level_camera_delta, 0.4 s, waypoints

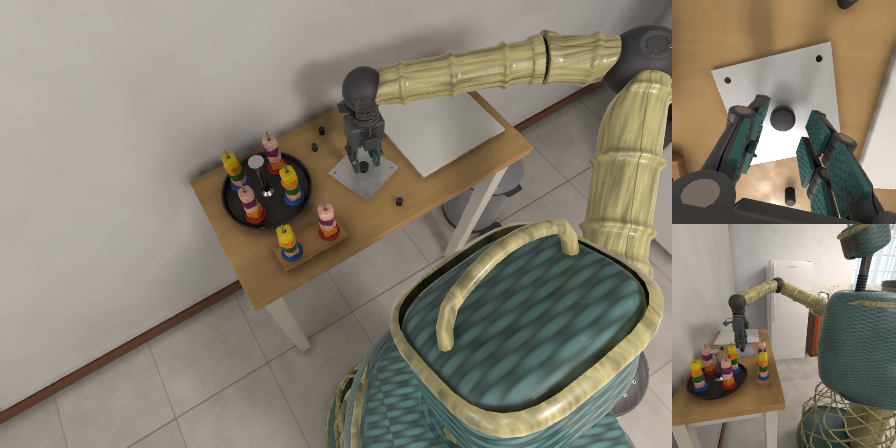R 21 848 597, 1 100 0, 94 0 33, 40. Base. Camera 905, -5 90 44, 100 6 0

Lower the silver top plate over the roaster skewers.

R498532499 B500500500
